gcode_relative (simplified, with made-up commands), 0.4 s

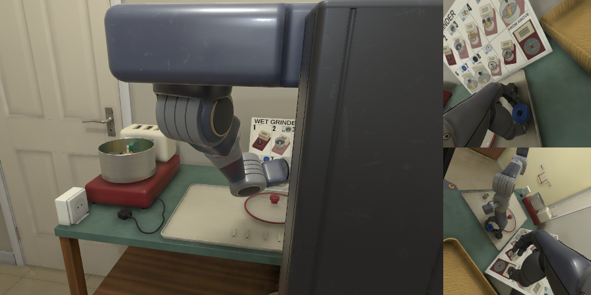R 619 -278 240, 30 9 -95, -23 97 2, 30, tips 15 24 124, 24 69 125, 6 69 125, -10 40 66, -22 39 60. L 539 -119 21, 0 0 -100, -97 -25 0, 38, tips 15 -19 125, 24 -71 126, 6 -71 126, -10 -40 66, -22 -39 60. Base. Camera -367 92 542, 93 15 -32, 16 -99 1

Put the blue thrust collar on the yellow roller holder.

T1 G91 G1 X0.0 Y0.0 Z0.0 A0.0 B0.0 C0.0 S30.1
T2 G91 G1 X0.0 Y0.1 Z2.0 A0.0 B0.0 C0.0 S18.5
T2 M100 (thumb) 4.3 -39.6 -16.8
T2 M100 (index) -1.7 17.5 -6.7
T2 M100 (middle) -1.0 16.0 -7.7
T2 M100 (ring) 0.8 0.1 -3.1
T2 M100 (little) 0.8 -0.9 -2.0
